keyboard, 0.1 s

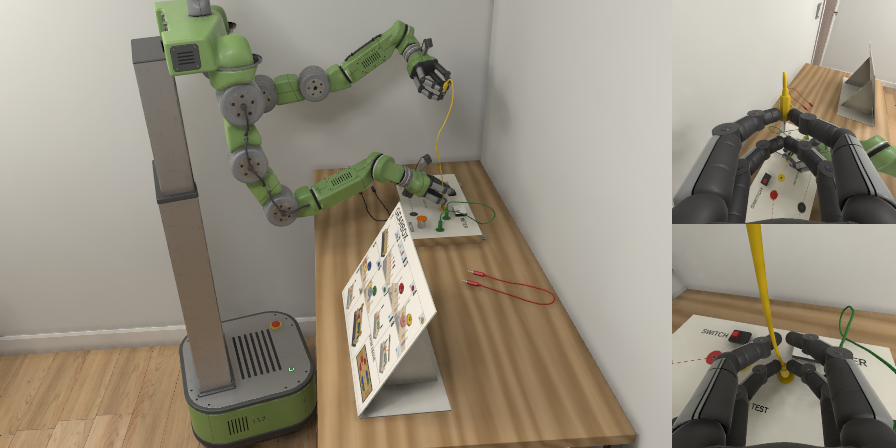R 294 895 1649, 81 52 26, 29 1 -96, 3, tips 18 -9 147, 18 10 147, -18 10 146, -18 -11 147. L 280 596 1727, 41 47 -78, -89 0 -46, 6, tips 18 11 146, 18 -11 146, -18 -5 146, -18 6 145. Base. Camera 980, -2 51 86, 100 5 0

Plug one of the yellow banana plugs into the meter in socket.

R> x1 L> x6
